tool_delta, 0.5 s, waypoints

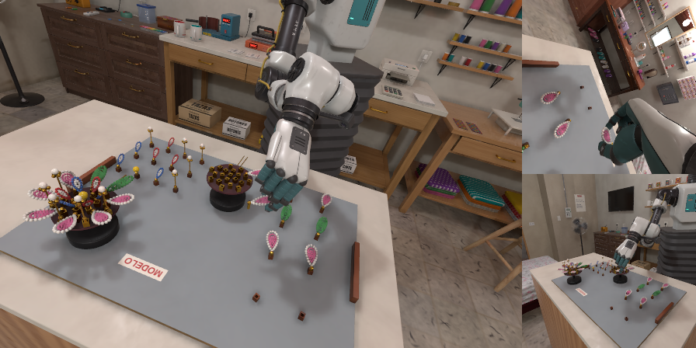R 69 321 353, -35 93 -4, 12 0 -99, 13, tips 15 27 124, 15 65 125, 6 44 71, -10 41 63, -21 40 57. Base. Camera 475, 10 60 79, 99 -16 0

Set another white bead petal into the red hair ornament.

R493433504525501563487t500504499i500497499m500500500r500500500l500500500 B500500500
